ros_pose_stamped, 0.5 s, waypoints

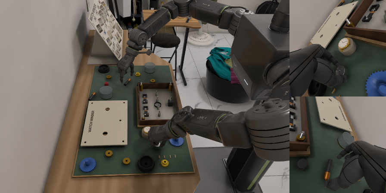R 569 -210 864, -1 -2 -100, 70 72 -2, 39, tips 13 4 104, 13 74 105, 6 37 57, -8 35 51, -18 34 45. L 457 179 849, 0 0 -100, -94 35 0, 11, tips 13 -22 105, 13 -55 106, 6 -38 54, -8 -35 48, -18 -35 44. Base. Camera 552 685 1539, -6 -74 -67, -100 6 3
right_pose: {position: {x: 0.5692, y: -0.2105, z: 0.8640}, orientation: {x: -0.375, y: -0.927, z: 0.009, w: 0.002}}
right_gripper: {position: 0.0387}
right_thumb: {thumb_x: 0.0125, thumb_y: 0.0038, thumb_z: 0.1042}
right_index: {index_x: 0.0125, index_y: 0.0735, index_z: 0.1053}
right_middle: {middle_x: 0.0057, middle_y: 0.0367, middle_z: 0.0567}
right_ring: {ring_x: -0.0081, ring_y: 0.0348, ring_z: 0.0506}
right_little: {little_x: -0.0179, little_y: 0.0343, little_z: 0.0450}
left_pose: {position: {x: 0.4571, y: 0.1787, z: 0.8487}, orientation: {x: 0.571, y: -0.821, z: -0.001, w: 0.001}}
left_gripper: {position: 0.0114}
left_thumb: {thumb_x: 0.0127, thumb_y: -0.0225, thumb_z: 0.1048}
left_index: {index_x: 0.0129, index_y: -0.0552, index_z: 0.1055}
left_middle: {middle_x: 0.0055, middle_y: -0.0379, middle_z: 0.0542}
left_ring: {ring_x: -0.0081, ring_y: -0.0351, ring_z: 0.0480}
left_little: {little_x: -0.0183, little_y: -0.0348, little_z: 0.0438}
base: {forward: 0.0000, left: 0.0000, turn_left: 0.000}

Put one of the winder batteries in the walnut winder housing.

right_pose: {position: {x: 0.5689, y: -0.2087, z: 0.8650}, orientation: {x: -0.745, y: -0.667, z: 0.000, w: 0.003}}
right_gripper: {position: 0.0381}
right_thumb: {thumb_x: 0.0126, thumb_y: 0.0048, thumb_z: 0.1042}
right_index: {index_x: 0.0126, index_y: 0.0742, index_z: 0.1052}
right_middle: {middle_x: 0.0057, middle_y: 0.0367, middle_z: 0.0611}
right_ring: {ring_x: -0.0081, ring_y: 0.0348, ring_z: 0.0542}
right_little: {little_x: -0.0177, little_y: 0.0318, little_z: 0.0485}
left_pose: {position: {x: 0.4571, y: 0.1786, z: 0.8491}, orientation: {x: 0.571, y: -0.821, z: -0.001, w: 0.001}}
left_gripper: {position: 0.0000}
left_thumb: {thumb_x: 0.0140, thumb_y: -0.0305, thumb_z: 0.1030}
left_index: {index_x: 0.0138, index_y: -0.0481, index_z: 0.1038}
left_middle: {middle_x: 0.0055, middle_y: -0.0374, middle_z: 0.0546}
left_ring: {ring_x: -0.0081, ring_y: -0.0348, ring_z: 0.0483}
left_little: {little_x: -0.0178, little_y: -0.0339, little_z: 0.0437}
base: {forward: -0.0001, left: -0.0001, turn_left: 0.000}
